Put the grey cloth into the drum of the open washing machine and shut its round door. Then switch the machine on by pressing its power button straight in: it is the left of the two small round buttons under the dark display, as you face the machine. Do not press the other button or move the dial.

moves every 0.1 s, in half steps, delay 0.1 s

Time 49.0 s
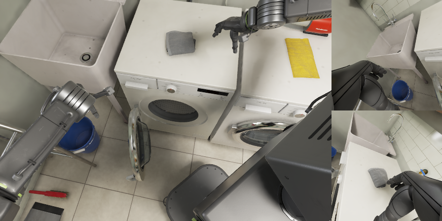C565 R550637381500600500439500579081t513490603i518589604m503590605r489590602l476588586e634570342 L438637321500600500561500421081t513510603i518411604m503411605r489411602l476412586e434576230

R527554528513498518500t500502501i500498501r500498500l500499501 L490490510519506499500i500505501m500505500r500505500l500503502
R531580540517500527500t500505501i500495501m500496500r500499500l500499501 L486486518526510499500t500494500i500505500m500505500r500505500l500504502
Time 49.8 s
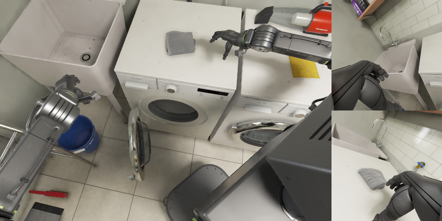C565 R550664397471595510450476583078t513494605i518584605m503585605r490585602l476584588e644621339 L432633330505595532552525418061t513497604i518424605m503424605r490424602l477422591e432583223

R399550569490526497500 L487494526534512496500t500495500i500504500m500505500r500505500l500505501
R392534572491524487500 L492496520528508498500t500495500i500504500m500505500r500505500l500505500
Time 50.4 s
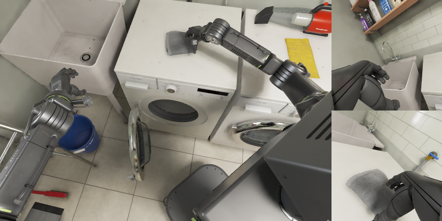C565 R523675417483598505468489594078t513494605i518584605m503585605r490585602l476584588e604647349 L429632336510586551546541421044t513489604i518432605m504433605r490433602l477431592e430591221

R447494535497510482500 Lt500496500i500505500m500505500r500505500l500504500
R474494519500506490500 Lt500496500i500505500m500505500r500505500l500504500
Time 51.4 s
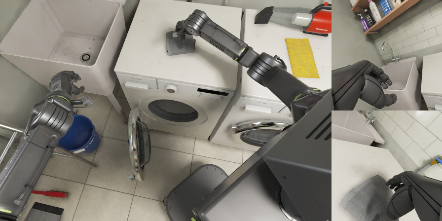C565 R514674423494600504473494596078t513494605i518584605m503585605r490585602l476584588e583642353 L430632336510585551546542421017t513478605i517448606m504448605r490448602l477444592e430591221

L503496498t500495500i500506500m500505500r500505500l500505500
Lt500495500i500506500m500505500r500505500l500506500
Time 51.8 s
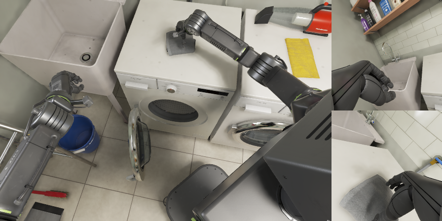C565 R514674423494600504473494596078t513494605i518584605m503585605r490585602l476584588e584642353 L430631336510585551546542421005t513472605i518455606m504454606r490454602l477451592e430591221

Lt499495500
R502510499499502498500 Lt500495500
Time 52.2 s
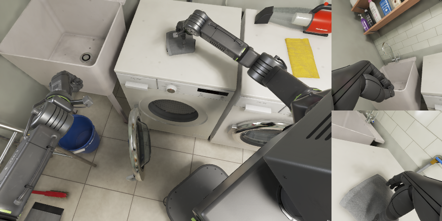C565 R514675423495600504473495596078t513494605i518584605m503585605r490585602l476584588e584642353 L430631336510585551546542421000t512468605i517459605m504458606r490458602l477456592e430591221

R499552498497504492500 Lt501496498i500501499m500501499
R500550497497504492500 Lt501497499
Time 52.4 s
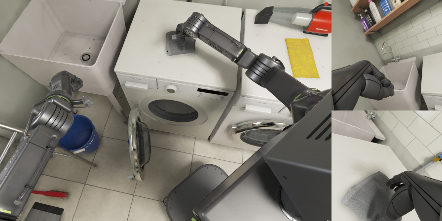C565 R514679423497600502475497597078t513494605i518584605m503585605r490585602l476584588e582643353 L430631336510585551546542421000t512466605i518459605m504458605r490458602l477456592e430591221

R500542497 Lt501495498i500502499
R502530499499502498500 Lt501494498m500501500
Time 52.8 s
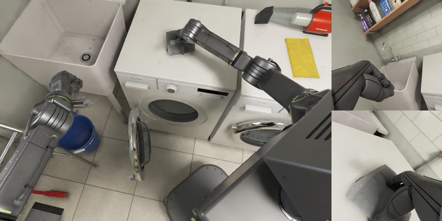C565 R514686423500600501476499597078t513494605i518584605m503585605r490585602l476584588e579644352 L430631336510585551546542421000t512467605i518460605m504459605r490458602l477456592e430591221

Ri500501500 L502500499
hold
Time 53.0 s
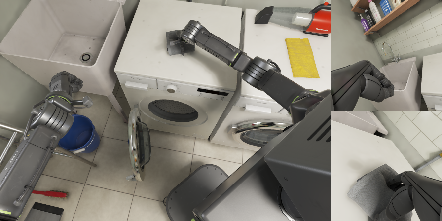C565 R514687423500600502476498597078t513494605i518584605m503585605r490585602l476584588e579645351 L430631336510585551546542421000t512467605i518460605m504459605r490458602l477456592e430591221

Lt501495499
hold
Li500500499
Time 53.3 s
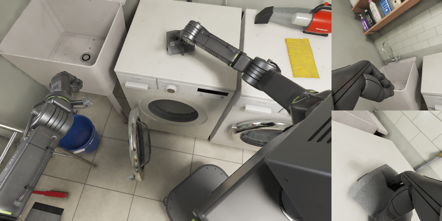C565 R514687423500600502476498597078t513494605i517585606m503585605r490585602l476584588e579645351 L430631336510585551546542421000t512467605i518460605m504459605r490458602l477456592e430591221

Lt501496498i500499500
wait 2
Lt501495499i500500499
Rt500502500i500498500m500497501r500498500 Lt501495499
Rt500504500i500496500m500494501r500495500l500498501
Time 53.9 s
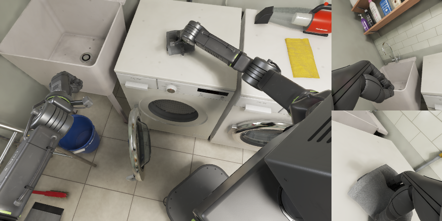C565 R514687423500600502476498597078t513494605i517584606m503585605r490585602l476584588e579645351 L430631336510585551546542421000t512467604i518460605m504459605r490458602l477456592e430591221

Rt500504500i500496500m500494500
Rt500504500i500495500r500495500 Li500499500
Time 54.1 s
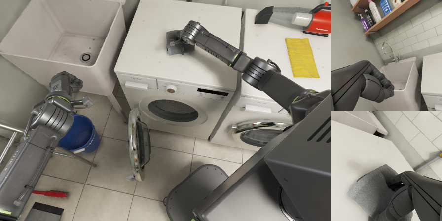C565 R514687423500600502476497597074t513497605i517583605m503583605r490583602l476584588e579645351 L430631336510585551546542421000t512467605i518460605m504459605r490458602l477456592e430591221

Rt500504500i500494500m500495500r500495500l500498501 Lt500495498
Rm500494500r500495500
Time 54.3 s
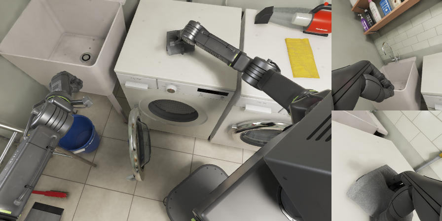C565 R514687423500600502476498597070t513499605i517582605m503581605r490581602l476583589e579645351 L430631336510585551546542421000t512467605i518460605m504459605r490458602l477456592e430591221

Rt500503500i500494501m500494501r500495500l500498501
Rt500503500i500493501m500494501r500494500l501497501
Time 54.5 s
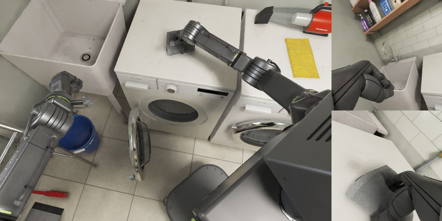C565 R514687423500600502476498597065t513501605i517580605m503578605r490578602l476581589e579645351 L430631336510585551546542421000t512467604i518460605m504459605r490458602l477456592e430591221

Rt500503500r500494500
Rt500503500m500495500r500495500l500497501
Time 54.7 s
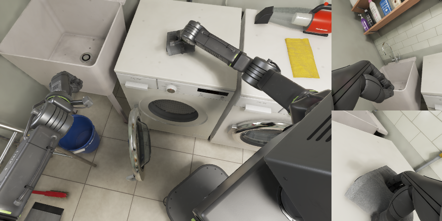C565 R514687423499600502476498597062t513503605i517577605m503576605r490575602l477579590e579645351 L430631336510585551546542421000t511467604i518460605m504459605r490458602l477456592e430591221

Rt500503500m500495500r500495500l500495502
Rt500503500i500496500m500495500r500495500l500491501
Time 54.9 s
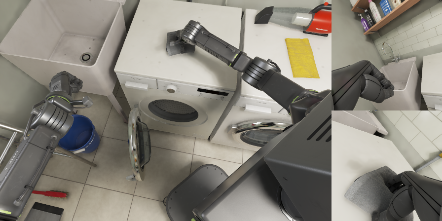C565 R514687423499600502476498597059t513504605i517576606m503575605r490573602l477578590e579645351 L430631336510585551546542421000t511467604i518460605m504459605r490458602l477456592e430591221

Rt500503500m500495501r500495500
Rt500503500i501496500r500495500
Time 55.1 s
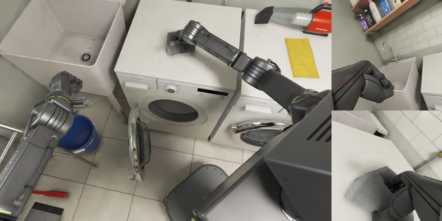C565 R514687423499600502476498597056t513506605i517575605m503573605r490570602l477572592e579645351 L430631336510585551546542421000t511467604i518460605m504459605r490458602l477456592e430591221

Rt500503500i501496500m500495500r500495500l500495500
Rt500504500i500495500m500495500r500495500l500494500
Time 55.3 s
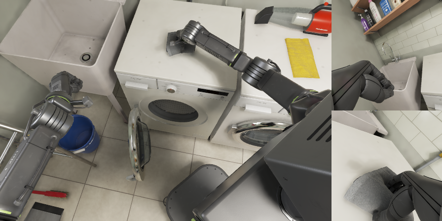C565 R514687423499600502476498597053t513507605i517574605m503571605r490568602l477569591e579645351 L430631336510585551546542421000t511467604i518460605m504459605r490458602l477456592e430591221

Ri500495500m500495500r500495500l500494500
Rt500504500i500495500m500495500r500495500l500495500
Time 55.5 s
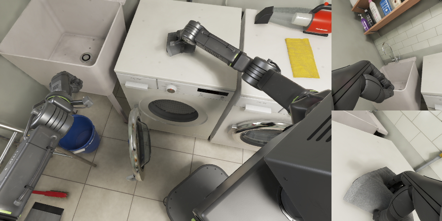C565 R514687423500600502476498597049t513509605i517572605m503569605r490566602l477565592e579645351 L430631336510585551546542421000t511467604i518460605m504459605r490458602l477456592e430591221

Rt500504500i500495500m500495500r500495500l500495500
Rt500504500i500495500m500495500r500495500l500494500
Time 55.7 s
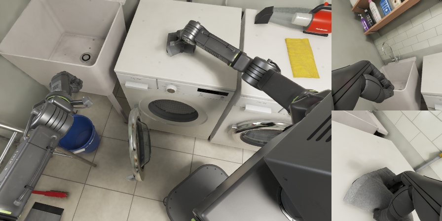C565 R514687423500600502476498597045t513511605i517570605m503567605r490563602l477562592e579645351 L430631336510585551546542421000t512467604i518460605m504459605r490458602l477456592e430591221

Rt500504499i500495500m500495500r500495500l500495500
Rt500505499i500495500r500495500l500495500
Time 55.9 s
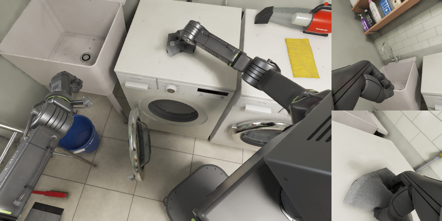C565 R514687423500600502476498597041t513513605i517568605m503565605r490561602l477558592e579645351 L430631336510585551546542421000t512467604i518460605m504459605r490458602l477456592e430591221

Rt500505500i500495500m500496500r500495500l500495500
Ri501495500m500496500r500495500l500495500
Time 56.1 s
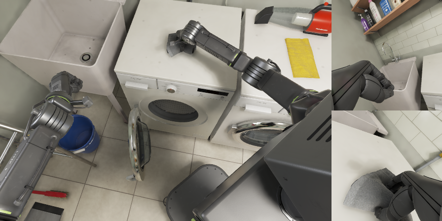C565 R514687423500600502476498597037t513515604i517566605m503563605r490559602l477556592e579645351 L430631336510585551546542421000t512467604i518460605m504459605r490458602l477456592e430591221

Rt500504500m500496500r500495500l500495500
Rt499505500i500495500m500496501r500494500l500495500
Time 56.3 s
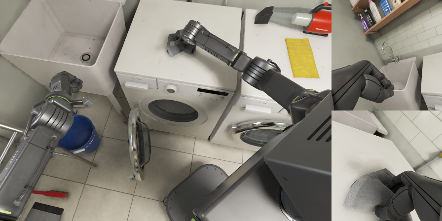C565 R514687423500600502476498597033t513516605i517564605m503561605r490556602l477552592e579645351 L430631336510585551546542421000t512467604i518460605m504459605r490458602l477456592e430591221

Rt499506500i500495500m500496501r500494500l500495500
Rm500496500r500494499l500495500
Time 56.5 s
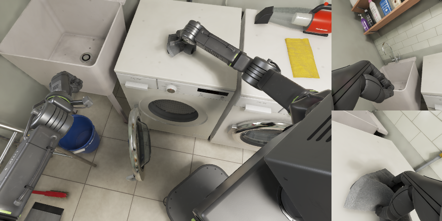C565 R514687423500600502476498597030t513518605i517562605m503559605r490554603l477549592e579645351 L430631336510585551546542421000t512467604i518460605m504459605r490458602l477456592e430591221

Rt500506500i500495500m500495500r500493499l500495500
Rt500507500i500495500m500495500r500493499l500495500
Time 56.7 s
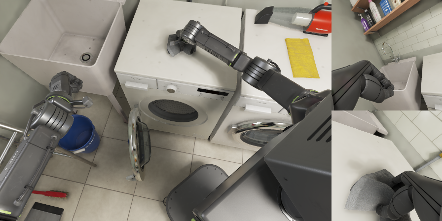C565 R514687423500600502476498597026t512520605i517560605m503557605r489551603l476546592e579645351 L430631336510585551546542421000t512467604i518460605m504459605r490458602l477456592e430591221

Rt500508499i500495500m500495500l501495500
Rt500503499i500494500m500495500r500493499l501496500
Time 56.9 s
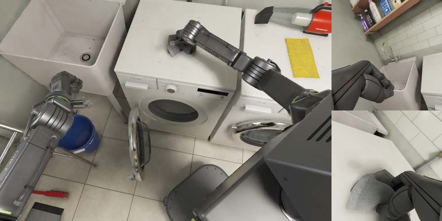C565 R514687423500600502476498597024t513520605i517558606m503556605r489549603l476543592e579645351 L430631336510585551546542421000t512467604i518460605m504459605r490458602l477456592e430591221

Ri500494500m500494500r500493499
Ri500493500r500493499
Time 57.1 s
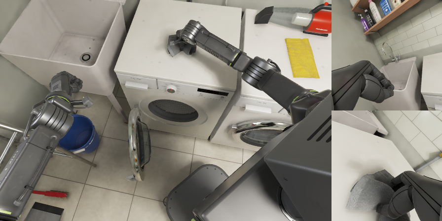C565 R514687423500600502476498597023t512520605i517556606m503554606r489547603l477541592e579644351 L430631336510585551546542421000t512467604i518459605m504459605r490458602l477456592e430591221

Ri500493499m500494499r501493499l500499500
Ri500492499m501494499r501493499
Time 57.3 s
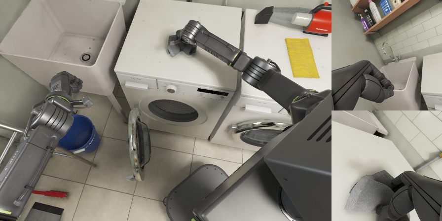C565 R514687423500600502476498597022t512518605i517554606m503552606r489544603l477540592e579644351 L430631336510585551546542421000t512467604i518459605m504459605r490458602l477456592e430591221

Ri500492499m501494499
Ri500498500m500494500
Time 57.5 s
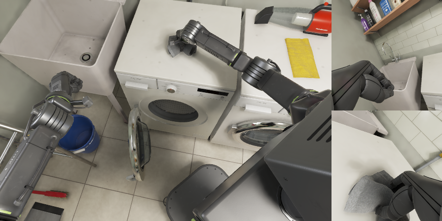C565 R514687423500600502476498597021t512517605i517551606m503549605r489542603l477540592e579644351 L430631336510585551546542421000t512467604i518459605m504459605r490458602l477456592e430591221

Ri500499499m500494500r500498499
Ri500498499m500498499r500500499l500501500
Rt501519496i500490497m501496497l500503500
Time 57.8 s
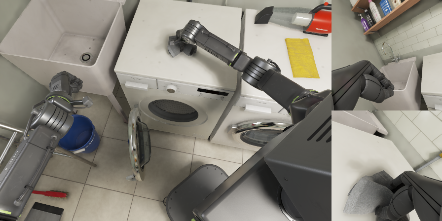C565 R514687423500600502476498597020t512516605i517550606m503547606r489541603l477540592e579644351 L430631336510585551546542421000t512467604i518459605m504459605r490458602l477456592e430591221

Rt503530491i500485495m501493496
Rt504538485i499481492m501491495r501498498
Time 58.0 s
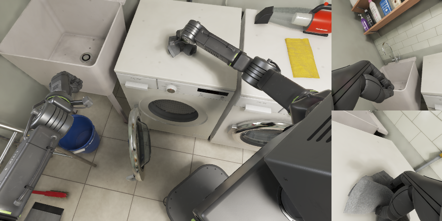C565 R514687423500600502476498597018t512518605i518549606m503548605r489542603l477541592e579644351 L430631336510585551546542421000t512467604i518459605m504459605r490458602l477456592e430591221

Rr501496498
Rm500490496r501494497
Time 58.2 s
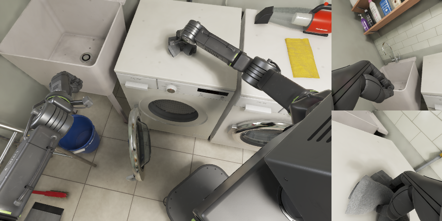C565 R514687423500600502476498597014t513521605i520546605m504547605r489543603l477543592e579644351 L430631336510585551546542421000t512467604i518459605m504459605r490458602l477456592e430591221

Ri496484493r501495498l500499500
Rt503535486
Ri495483493m501489496l500498500
Rt503536485r501495498
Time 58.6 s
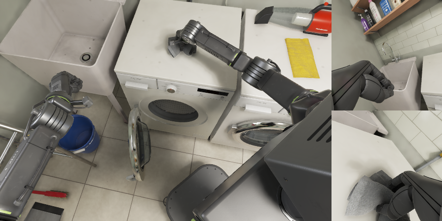C565 R514687423500600502476498597013t513521605i521545605m504547605r489542603l477542592e579644351 L430631336510585551546542421000t512467604i518459605m504459605r490458602l477456592e430591221

Rl500498500
R502504496t503537484i495482492m500488495
R502486496
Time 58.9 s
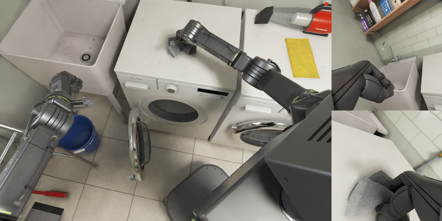C565 R514687423500600502476498597013t513520605i520545606m505546606r489542603l477540592e579644351 L430631336510585551546542421000t512467604i518459605m504459605r490458602l477456592e430591221

R500462493501498502500 Lt501495499
R494430482507492507500t504538484i497481491e529490509
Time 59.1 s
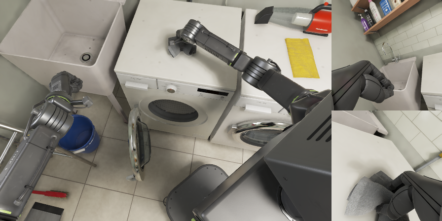C565 R514686423500600501476499597012t513520605i519545606m505546606r489542602l477540592e579644351 L430632336510585551546541421000t512467604i518459605m504459605r490458602l477456592e430591221

R488406466514488512500
R483400451521482519500 Li500501500
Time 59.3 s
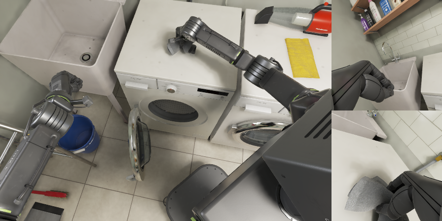C565 R513679421497600504474495596012t513521605i518545606m505546606r489542602l477540592e581644352 L430632336510585551546541421000t512466604i518459605m504459605r490458602l477456592e430591221

R477406443526478523500m499488494r501495498
R475416437527474525500
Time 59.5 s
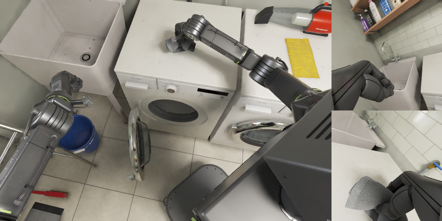C565 R510668416489599513468484593012t513521605i518546606m505546606r489542603l477540592e588645352 L430631336510585551546542421000t512466604i518458606m504459605r490458602l477456592e430591221

R475422434529474526500i498479491 Li500502499
R480430431531476527500t503537484m500487494
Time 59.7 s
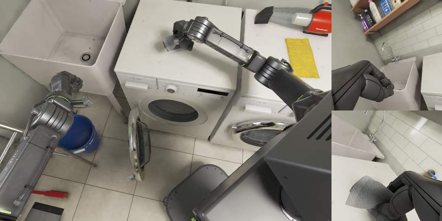C565 R508663412483597519463476590012t514522605i518547606m504547607r489541603l477540592e590645352 L430631336510585551546542421000t512466604i518458606m504459605r490458602l477456592e430591221

R486438429533478526500r501495498
R493448424533480526500t503537484i498477490
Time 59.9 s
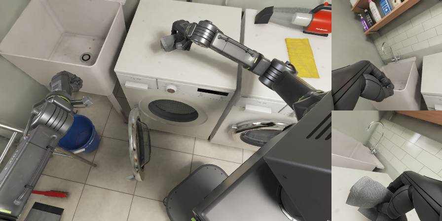C565 R506657406473593526459464584012t514523605i517547607m502547607r489541602l477540592e595647350 L430631336510585551546541421000t512466604i518458605m504459605r490458602l477456592e430591221

R497458419534480527500m504486494 Lt501495499i499503499
R499472405534480527500m504486493r502495498e553534460
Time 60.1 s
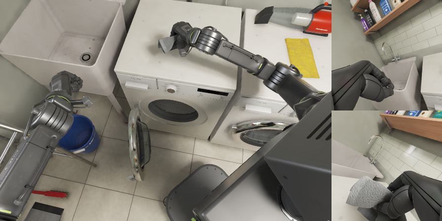C565 R505652400465587534458453577011t514523605i518547607m500546607r489540602l477540592e599649348 L430631336510585551546542421000t512465604i518458605m504459605r490458602l477456592e430591221

R500488390531480527500t502537484e552542449
R499508378527482525500e545550436
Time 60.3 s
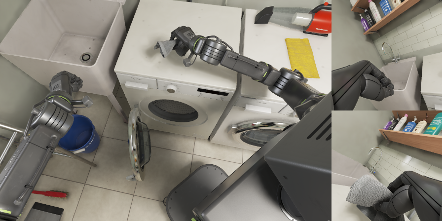C565 R505650392456580540457442569011t517523605i519547607m508546607r489539602l477540592e604652345 L430631336510585551546541421000t512465604i518458605m504459605r490458602l477456592e430591221

R497526372521482522500t500538483
R493546373514484517500
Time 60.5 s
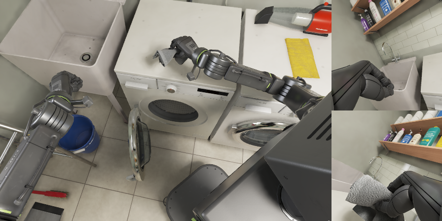C565 R504650381448573544458433562011t517523605i519547607m508546607r490539602l477540592e608656340 L430631336510585551546542421000t512465605i518457605m503459605r490458602l477456592e430591221

R490560379506486513500
R487568389500488507500
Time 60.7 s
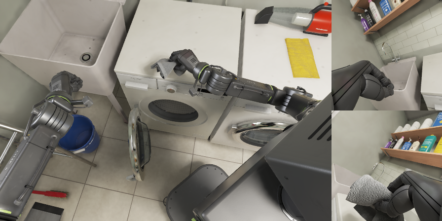C565 R503654369442569544459429557011t518523605i519547607m508546607r490538602l477540592e611661333 L430631336510585551546542421000t512465605i518457605m503459605r490458602l477456592e430591221

R487568399498488504500
R488556418498490504500e503530442
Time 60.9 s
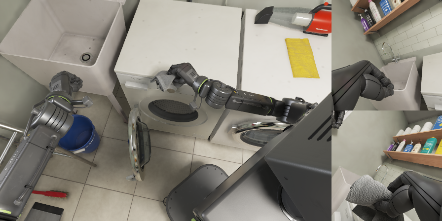C565 R502661360439568541458428556011t518523605i519547607m508546607r490538602l477540592e612666325 L430631336510585551546542421000t512465605i518457605m503459605r490458602l477456592e430591221

R492542440
R496524466
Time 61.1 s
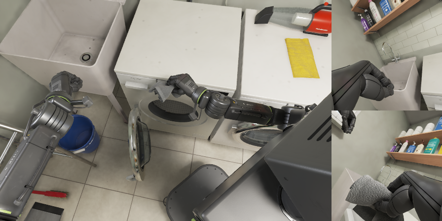C565 R501666352437567539457428555011t518523605i519547607m508546607r490538602l477540592e612669318 L430631336510585551546542421000t512465605i518457605m503459605r490458602l477456592e430591221

R500510486500498500500
hold
